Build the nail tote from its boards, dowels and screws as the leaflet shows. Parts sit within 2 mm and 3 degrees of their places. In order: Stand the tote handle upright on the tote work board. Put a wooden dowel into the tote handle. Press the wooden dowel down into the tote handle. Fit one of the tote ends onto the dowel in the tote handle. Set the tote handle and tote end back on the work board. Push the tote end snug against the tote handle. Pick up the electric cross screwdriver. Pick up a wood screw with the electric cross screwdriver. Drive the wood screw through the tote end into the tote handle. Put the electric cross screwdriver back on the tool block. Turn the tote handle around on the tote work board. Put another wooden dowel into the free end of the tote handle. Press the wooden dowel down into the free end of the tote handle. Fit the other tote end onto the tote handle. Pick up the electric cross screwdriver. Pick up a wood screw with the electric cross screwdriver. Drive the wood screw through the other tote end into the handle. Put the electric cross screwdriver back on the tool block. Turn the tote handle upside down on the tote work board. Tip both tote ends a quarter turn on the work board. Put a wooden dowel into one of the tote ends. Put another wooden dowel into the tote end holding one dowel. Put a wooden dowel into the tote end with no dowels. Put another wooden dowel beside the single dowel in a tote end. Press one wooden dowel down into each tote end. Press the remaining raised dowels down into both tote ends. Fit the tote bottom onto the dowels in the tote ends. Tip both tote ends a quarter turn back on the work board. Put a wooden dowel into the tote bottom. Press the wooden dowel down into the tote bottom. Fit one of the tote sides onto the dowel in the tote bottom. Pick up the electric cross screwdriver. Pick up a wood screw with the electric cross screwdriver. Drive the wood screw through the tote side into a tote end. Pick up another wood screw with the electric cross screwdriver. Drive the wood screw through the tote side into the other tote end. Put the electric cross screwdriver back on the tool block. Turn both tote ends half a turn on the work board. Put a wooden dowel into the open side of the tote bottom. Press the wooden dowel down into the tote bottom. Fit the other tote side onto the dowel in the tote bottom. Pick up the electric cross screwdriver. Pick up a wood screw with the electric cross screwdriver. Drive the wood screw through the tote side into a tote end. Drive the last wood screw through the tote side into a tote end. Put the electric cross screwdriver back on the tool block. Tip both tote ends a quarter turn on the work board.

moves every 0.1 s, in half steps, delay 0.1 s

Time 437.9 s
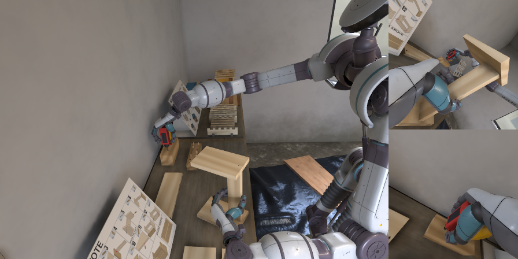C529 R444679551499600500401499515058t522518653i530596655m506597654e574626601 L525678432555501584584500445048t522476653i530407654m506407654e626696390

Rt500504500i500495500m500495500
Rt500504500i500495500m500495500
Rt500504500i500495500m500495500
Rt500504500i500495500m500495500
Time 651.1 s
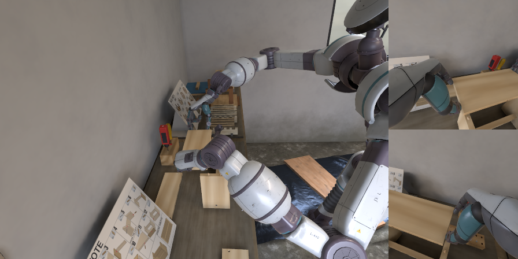C529 R494651530495591459401501513038t520518654i521598655m508554593e607600630 L485651447506583555599501489038t521482653i521402655m508446593e590672366

hold
hold
Lt517501501
Rt519505499
R504498475 L508502525
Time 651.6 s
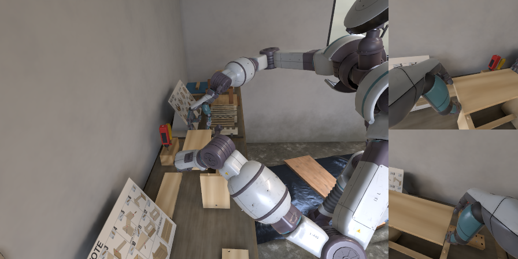C529 R494651530495591459401500512038t519518653i521598655m508554593e607600630 L485651447506583555599500489038t521482653i521402654m508446593e589672366

R514500476 L518504525
R527502476 L531506525
R546504475 L548510526
R560506476 L561512526506502499500t518501499i504499501
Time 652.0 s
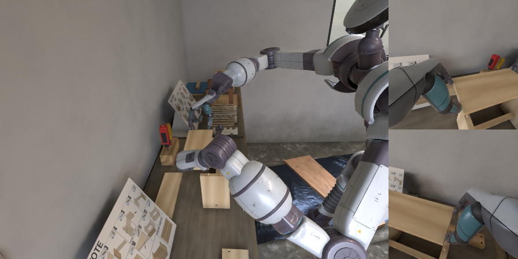C529 R496651530495591459401500513039t519517653i521598655m508554593e608601631 L487652447506583555599500489038t521482654i521402654m508446593e591673365

R569508478 L570514528
R570510477t520506500 L571514526
R563510476496500499500 L566516527
R554514477e524500509 L558518526t518501500
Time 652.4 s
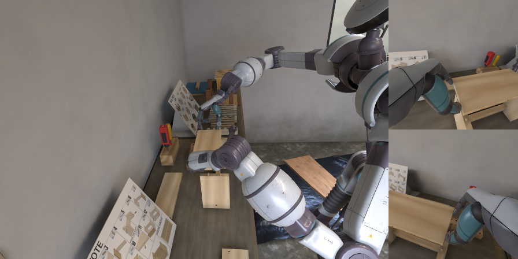C529 R508653530495591459401500513038t520518653i521599655m508554593e617601634 L498654448506583555599500489038t521482653i521402654m508446593e599676362

R537516476 L541522525504504498500i504499501
R520516475t520506499i505493500 L526524526
R509516473 L514522524
R503512474 L508516525
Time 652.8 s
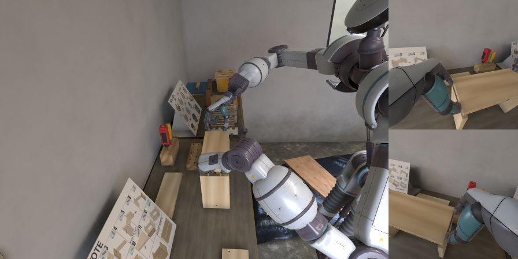C529 R516656531495591459401500513038t520518653i521598655m508554593e622601636 L506657448506583555599500488038t521482653i521401655m508446593e606678360

L507508523
hold
Li504500501
hold
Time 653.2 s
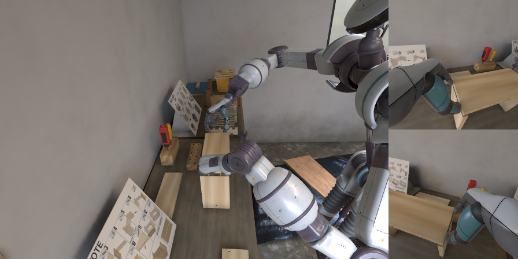C529 R516658531495591459401501513038t520518653i521598655m508554593e622601636 L506659448507583555599500488038t521482653i521401655m508446593e607678360

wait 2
R502500476 L506504525506502499500
R502502476495498503500 L508504525t518502501i504500500
L508506525
R502502476 L508506525
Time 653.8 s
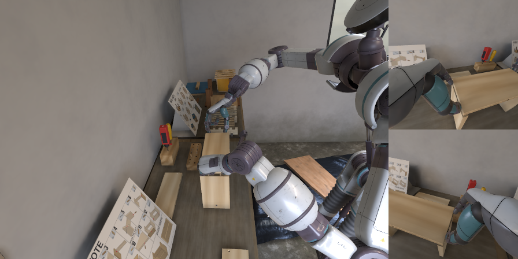C529 R516659531495591459401500513038t520518653i521598655m508554593e622601636 L506659448507583555599500488038t521482653i521402655m508446593e607679360

R502502476 L508508525506500499500
R502506476t520507500 L508508525
R503506474 L508510525
R501506473t521507500 L507510523i504498501
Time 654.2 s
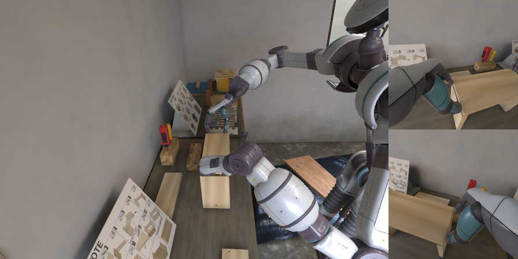C529 R516660531494591459401500513038t520518653i521598655m508554593e622602636 L506660449506583556599500488038t521483654i521403654m508446593e608679360

R501504473 L507512523t518501500
R501504473 L507510523t518500499
R501504473 L508508525t519501499
Rt521506499 L508506525t519501499
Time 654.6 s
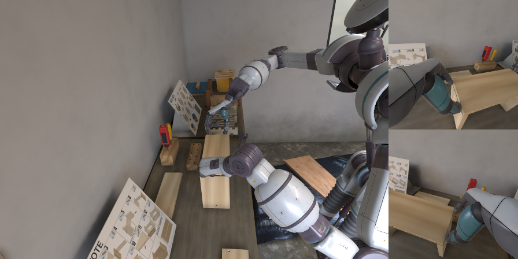C529 R516661531495591459401500513038t520518654i521599655m508554593e622602636 L506662448506583556599500488038t521482654i521402655m508446593e609679360

hold
hold
hold
Rt521506499i505492500
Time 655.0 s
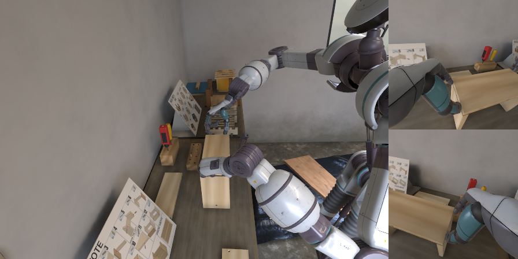C529 R516661531495591459401500513038t520518653i521599655m508554593e622602636 L506662448506583556599501488038t521482653i521401655m508446593e610680360

hold
hold
R502502478t521504499i505494500 L505506522t519504500i504497500
R504502483 L505504517
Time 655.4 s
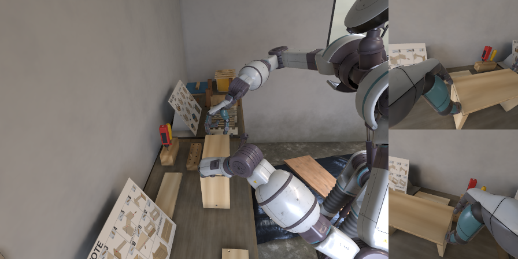C529 R516661531495591459401500513038t520518653i521599655m508554593e622603636 L506662448506583556599501488038t521482653i521401655m508446593e610680360

R503500487t521503499i505495500 L504504511e504510511
R503498493i504495500 L505502507t518505501i503497501
R504496498i503495500 L504500498503500500500i502496501
R505494504t517502499 L503498493
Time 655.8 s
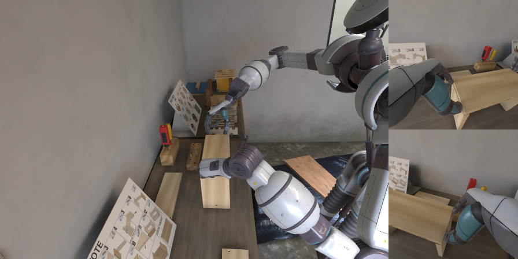C529 R516662532495591459401500512038t524518653i524598655m508554593e624603637 L506662448507582556599501487039t524483653i524401655m508446593e610680360

R504492511t515502499i499500500 L502496488t513503500
R504492514497502500500t511500500i496505500 L500494487t499499499i498500499
R501496508t506499500 Lt492485498i498514498m500500498
Rt489497501i497504500 L499500494t489470495i500529495m501501496
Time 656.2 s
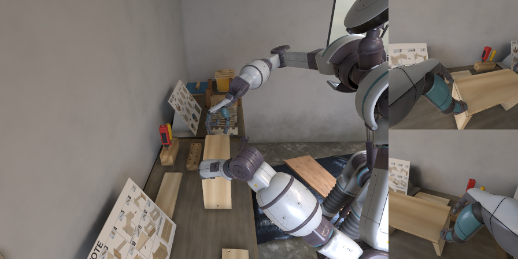C529 R517660534494590457401499512036t538519652i525596655m508554593e626602638 L507661446507582557599501487045t536487654i525398655m508446593e611679359

R499502502t484497501 Lt492501500i498499500m500500501
Rt486498500i499501500 Lt496508501i498491501
Rt492499500 Lt497517502i498483502m500499502
Lm500499501
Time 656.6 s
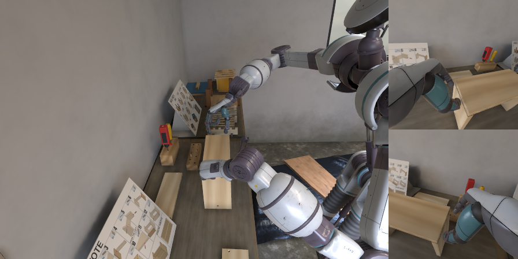C529 R517661535494590457401499512040t525516654i522599655m508554593e627602638 L506661445507582557599501488030t522477653i522406654m508446592e611679358

hold
hold
R500490500 L500490500
R500480500 L500478500
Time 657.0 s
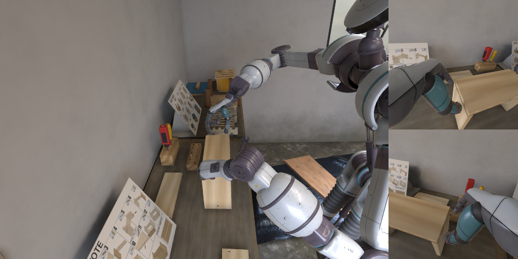C529 R517660535494590457401499512041t522516653i521600655m508554593e627602638 L507661445506582557599501488041t521484653i521400654m508445593e611679358

R498466496506500499500 L500462503494500501500
R500462490511500499500t500502500i500498500e477482494 L502454507487500500500t500496500i500502500
R498462478520500498500t500505500i500495500 L503446513478500502500t500492500i500505500
R497470472527498496500t500509500i500491500 L503448518469500503500t500489500i500508500
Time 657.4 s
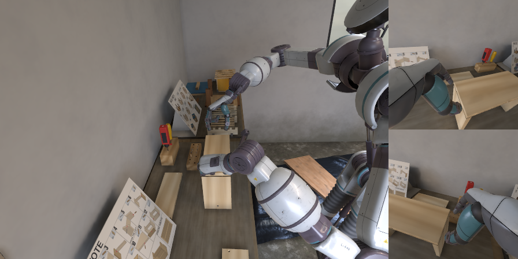C529 R517655534494592460401499512041t521516653i521600655m508554593e625600638 L507655445506584554599500488040t521484653i521400654m508445593e606676358

R496476466533498494500t500511500i501490500 L504456521463500504500t501488500i501510500
R495478468535498495500t500511500i501489500 L504466524461500504500t500490500i501511500
R497484469532498495500t500509500i501494500 L506486525461498504500t500497499i500504499m500500499
R499492476528500497500t500503500i501495500 L508504525461498504500t501485496i502516497m500500497
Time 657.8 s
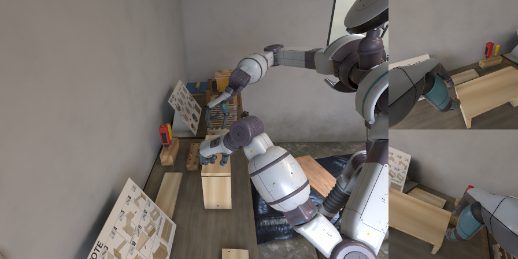C529 R516650529497598479401500512024t521527654i522589655m508554593e612597633 L507647448504594533599500488022t521471654i522411655m508445593e590667358

R500500484522500498500t500503500i500497500 L508524525462500503500t501500500i500501500m500501500
R502506488517500498500t500502499i500495499m500500499 L505534522466500504500t500500501i500501501m500500501
R499510492511498499500t500501500i500499500m500500501 L503542518475500503500t500497500i500503500m500500501
R498514493508498499500t500501500m500500501e479496488 L503540513483500502500t501479494i503520494m500500497
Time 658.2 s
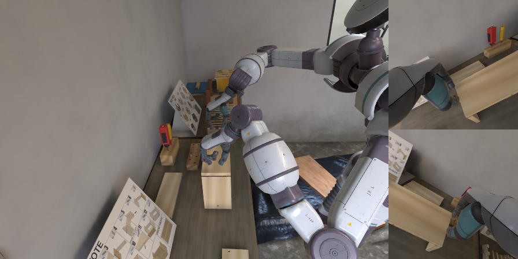C529 R516649526499600495401500512017t521532653i523583655m508554593e601597627 L509650452501600508599500489014t522466653i523417654m508446592e580662362

R499522494507500498500m500500501 L503532505492500501500t499500500i500499500m500500501
R501526496506500499500 L502522501t500508502i499493502m500500501
R501524498
R500518500 Lt500507501
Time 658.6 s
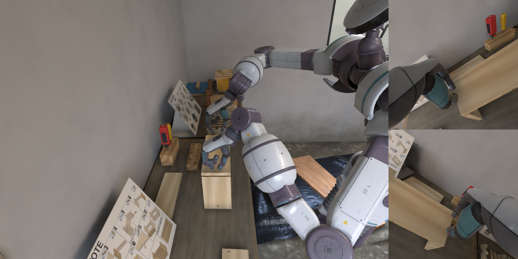C529 R516653525500600500401500511016t522533653i523584655m508554593e598597625 L509657453500600500599500489007t521461652i524421654m509446593e580663363

hold
R500504500
hold
hold
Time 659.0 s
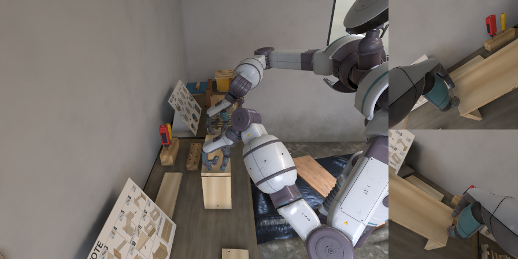C529 R516656525500600500401500511016t522533653i523584655m508554593e598598625 L509657453500600500599500489015t522467653i523417655m509446593e580663363

hold
R498502499 L500502503
R500504497 L501506506
R499508494 L501508506
R499506494 L499506504
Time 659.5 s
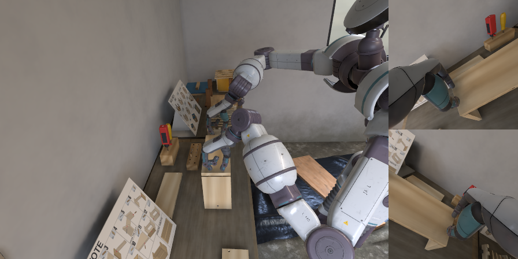C529 R516656525500600500401500511016t522533653i523584655m508554593e597599625 L509658454500600500599500489015t522468653i523417655m509446593e580664364

R500504497 L500502503
hold
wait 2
L500502500
R500506500 L500506500
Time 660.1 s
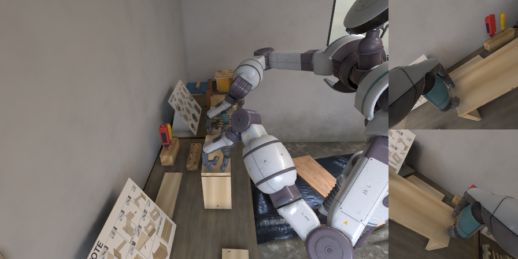C529 R516657524500600500401500511016t522533653i523584655m508554593e597599624 L509659454500600500599500489015t522468653i523417655m509446593e580664364

R500512500 L500512500
R500516500 L500516500
R500516500 L500520500i500499500
R498522499 L500526500
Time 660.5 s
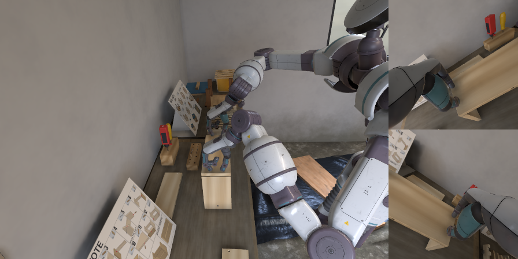C529 R516658524499600500401499511016t522533653i523583655m508554593e597600624 L509659454500600500599500489015t521467653i523417655m509446593e581664364

R498524499 L497530500
R498528499 L497532500
R497532500i500499500 L497534500t501495499i501506499m500500498
R497534500 L497536500t501488498i502512497m500501496
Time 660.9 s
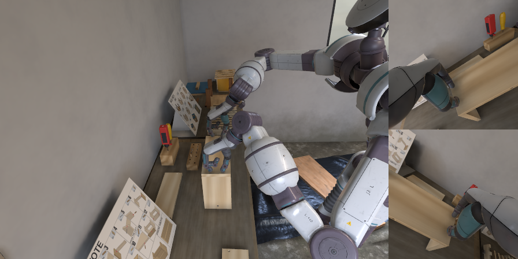C529 R516659524499600500401499511015t521533653i523584655m508554593e597601624 L509660454499600501599501489015t521467652i523416654m509446593e582665363

R497536500 L494538501t502482496i503520495
R497538500t501498500 L494540501t502480495i503522494m500500496
R494540501i500497500 Lt502484496i501511497m500500496
Lt501509503i497483505m500500503
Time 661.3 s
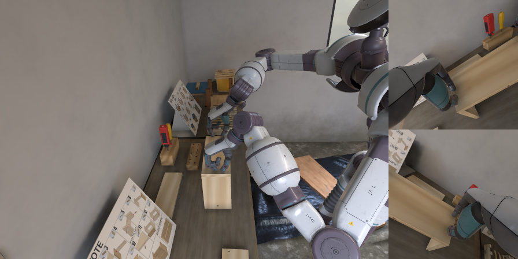C529 R517659524498600499401498511015t521535653i522586655m508554593e597601624 L511661454501600501599499489000t521460651i525433650m509446589e582665363

Rt501500500m500500499 Lt501513504m500500503
Rt501504500i501494499m500500496 L482534501t501515505
Lt501514504i498484503m500499503
Rm500500496 Lt501514504i497484503
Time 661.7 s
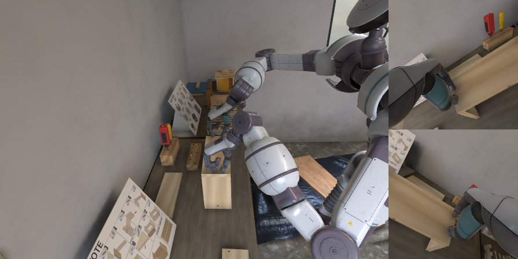C529 R517659524497600499401498511016t521533652i523584655m508554592e598602624 L510661454501600501599499489004t521462651i524427652m509446590e582665364

Rm500500496 Lt501515503i497484502
Lt502516503i498485502
Rm500500496 Lt501517503i498487502
Li498488502
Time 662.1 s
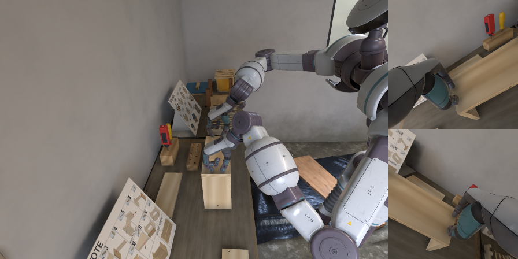C529 R517659524498600499401498511015t521534652i523585655m509555587e597602624 L510660454500600501599500489010t521463653i523418654m509445593e582665364

R496536502m500500496 L492536501t501518502
R496530502 L493532499i498490502
R496520502m500501497 L493520499t502519502
R496504502 L494506501
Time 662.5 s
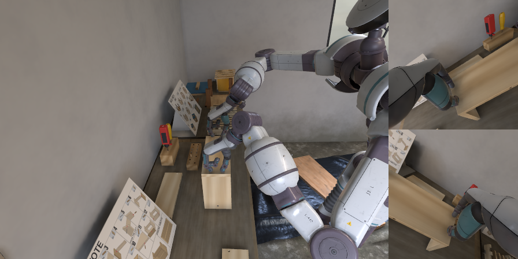C529 R517659524498600499401498511015t521534653i523585655m509555583e598602624 L510660454500600501599500489013t521465653i523416654m509445593e582665364

R495482506499500494500 L494488498498500499500
R497460513498502490500i501495499 L494466495500498497500t500507501
R496448527493506484500t500499500i500499500m500500501e512460510 L493452484503496490500t499497500i500496500e473464499
R498462544487508472500t500491501i499508501m500498504 L491460470505494478500t498495499i500500499e471450482
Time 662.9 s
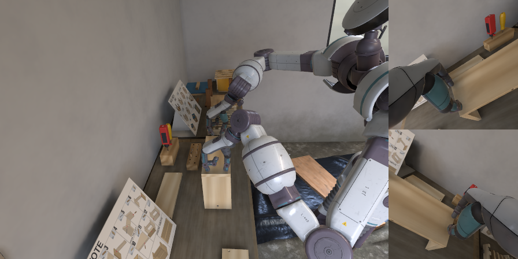C529 R516656525501600499401501511009t522538652i523580654m509556581e598600625 L508657454501600501599499489035t523482655i521407656m509445593e579664364

R495484560480512461500t500483501i498516501m500499505 L485480455508492468500t499498498i500498498e474438462
R490504567474514453500t500482501i498517501m500499509 L479494447510490462500t499503499i500495499e480432448
R490524561472516449500i499511500m500501508 L475506444512488456500t500505499e487432443
R489544545472516449500m500500506 L476518450514486454500i500497500e490436448
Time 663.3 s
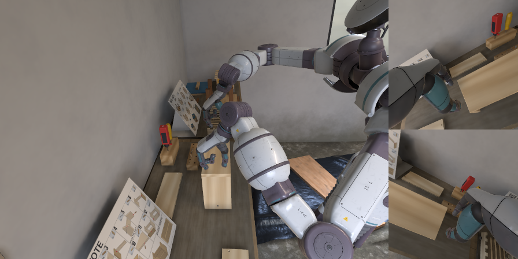C529 R516650535524596485405526517029t522524653i522593655m509554587e603594628 L507650447518598507598482494033t522479654i521405655m509445593e574653358

R493568528472516449500 L481538459513486452500e495446458
R493584518472516449500t500499500m500500501 L487560472514484450500e498458468
R494588513473516450500 L488574483516484449500e499468476
R494592513473518450500 L490584487517484447500e497476485
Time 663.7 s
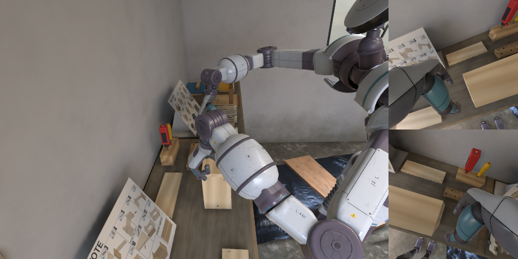C529 R516659541551578463422560518038t521518653i521598655m509554592e601599627 L505655439547586518588452500038t521483653i522402655m509445593e572641350

R496592512473518450500 L490586490516484449500e497492497
R496590512472516452500 L492586488517484450500e497516513
R499584504475514457500 L493588492517484450500e499534527
R498572496480512464500 L495588491516484449500e494526526
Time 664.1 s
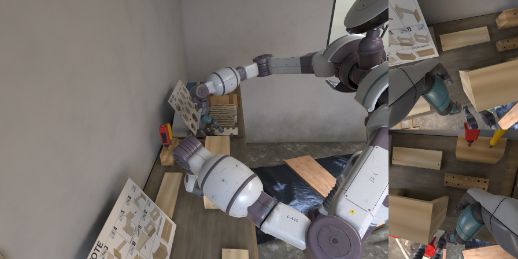C529 R516675542568548444449585511038t522518653i521598655m509554593e595609621 L504669438571562533565424501038t521483653i522402655m509445593e570639349

R497546487487508474500 L497576497514486454500e490512525
R500528484493504487500 L500566503509488463500e490514528
R501514486497502495500 L503546513507492475500e493520528
L503526515504496488500
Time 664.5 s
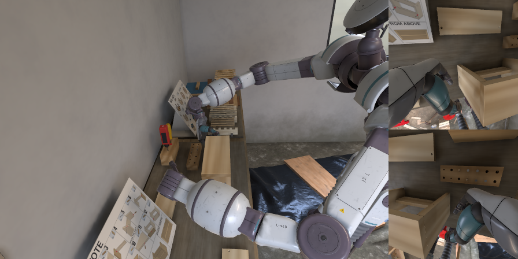C529 R515684540571528436467594504038t521518653i521598655m509554593e591617615 L503683438583533545538408497038t521483653i522402655m509445593e569643355

L503512513501498496500
hold
hold
hold
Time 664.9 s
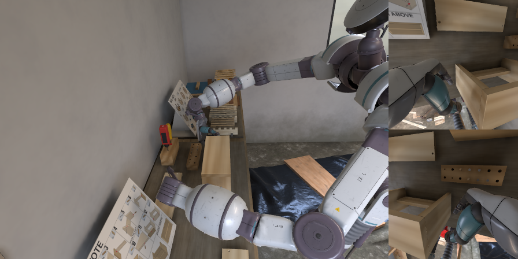C529 R515684540571527435467594503038t521518653i521598655m509554593e590618615 L504685440584527548532405496038t521483653i522402655m509445593e568645358

hold
hold
hold
L502504501
R503504500
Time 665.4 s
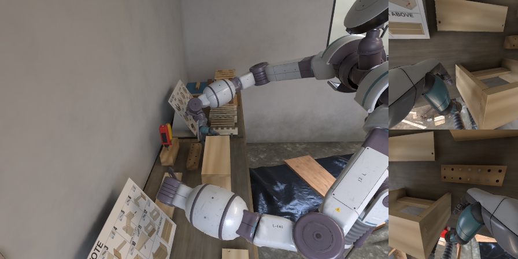C529 R515685540571527435467594503038t521518653i521598655m509554593e590618614 L504686440584527548533406496038t521483653i522402655m509445593e568645358

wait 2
R500502500 L500502500
hold
L502504501
R499502492 L504502508
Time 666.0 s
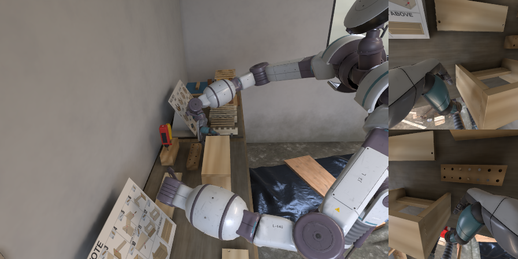C529 R515685540571527435467594503038t521518653i521598655m509554593e590618615 L504686440584527548533406496038t521483653i522402655m509445593e568645358

R498502480 L506502518
R497500469 L509500528
R495500468 L511500532
R497500475 L507500526500498500500
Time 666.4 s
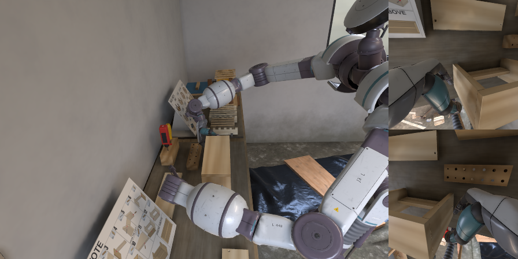C529 R515685535571527435467594503038t521518653i521598655m509554593e589619613 L505686444584527548533406496038t521483653i522402655m509445593e568646359

R498502486 L503500515
R501502493
L500500503
hold
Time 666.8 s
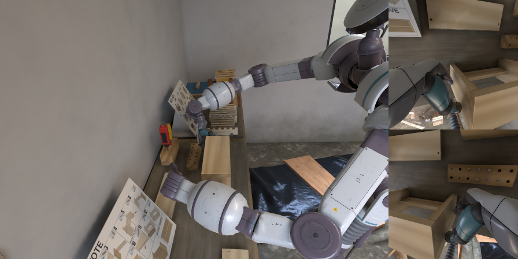C529 R515685532571527435467594503038t521518653i521598655m509554593e588619612 L506686447583527548533406497038t521483653i522402655m509445593e568647360

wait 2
R500500497 L500500503
R499500492 L501500508
R498500486 L502500514
R498502486 L502502514
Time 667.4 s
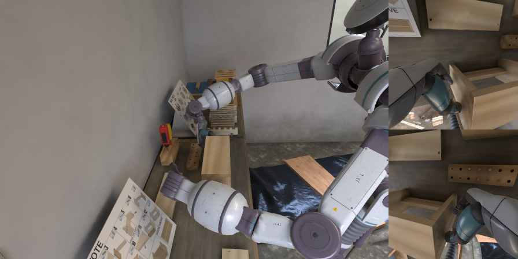C529 R515685532571527435467594503038t521518653i521598655m509554593e588620612 L506686448583527548533406497038t521483653i522402655m509445593e568647360

R498502483 L502502517
R499500479 L504500521t502499500
R499500473t503501500i501502500 L504500527
R498500470 L505502529t504499501i501499500
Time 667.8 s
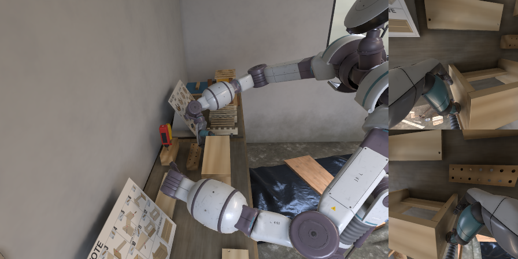C529 R514685531571528436468595505038t519517653i521597655m509554593e587620611 L506686449583527548532405498039t518483653i521402654m509445593e567647361

R498502470t505501500 L505502529t506499501
Rt507501500 Lt507499501
R500502472 Lt508499501
Rt509501501 Lt510500501
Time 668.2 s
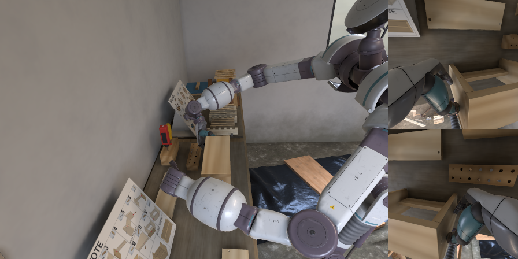C529 R514685531572528436468595507038t517517653i521597654m509554593e586619610 L506686449584528547532405500038t516482653i521401654m509445593e566647362

Rt510501501i501502501 Lt511500501
Lt512500501
R500496472493500502500t511502501 L506498528t513500500i502500501
R501490470t512502501i501503501 L506492528507500503500
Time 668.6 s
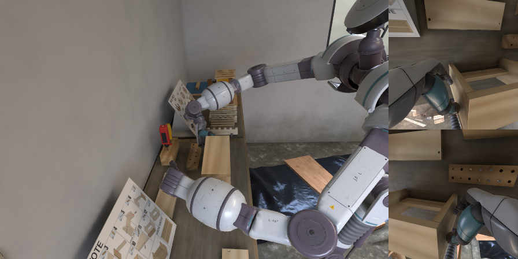C529 R514685531572528436468595506038t517517653i521597654m509554593e586619611 L506686449584528547532405500038t516482653i521401654m509445593e566647362

R501482470494500508500t513501501i502503501 L507484529508500506500t514500500i502501501
R503476471494500513500t514499500 L510478529508500512500t515501501
R508472471494500521500t515497500i502499500 L514474527509500520500t516503501i503505500
R514472470496500527500t511495501i502501500 L520472523510500526500t508499501i502506500m500500499
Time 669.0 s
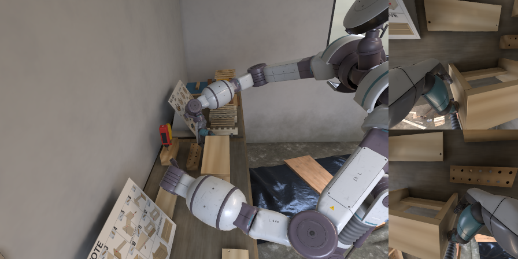C529 R514683531571531437465594507035t517523653i520603655m509554593e587618612 L505684449583531547535406499036t517478652i520397655m509445593e567646360

R517476470496502533500t507498501i502495500m500500498 L524476524511498532500t506491499i503516499m500500496
R517478470497502536500t506499501i502493500m500499496 L524478524512498533500t506482497i504526497
R518482471497500536500t506499501 L522482523512500533500t507481497i505530497m500500496
R517484473495498535500m500500496e542488531 L522484523514502534500t506485498i504529497m500500496
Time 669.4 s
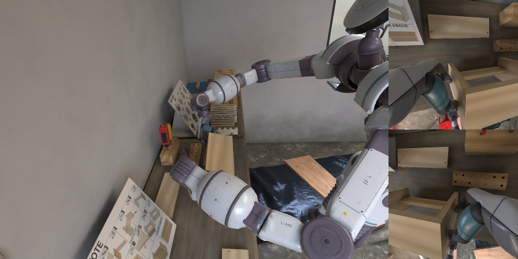C529 R515679530563546438447584509034t515526652i520606655m509554591e595615619 L507680449575547548554416498032t516472652i520394654m509445590e572645353

R518488471494498533500t508498501m500500496 L522488523514504534500t504499501i503522498m500500496
R517490470494498533500 L525492523515506533500t502509502i502512499m500500496
R518494471495498535500m500500496 L525496523515506533500t501513502i501507499m500500496
R518494471495498535500 L527498524516506534500t501513502i501504500m500500496
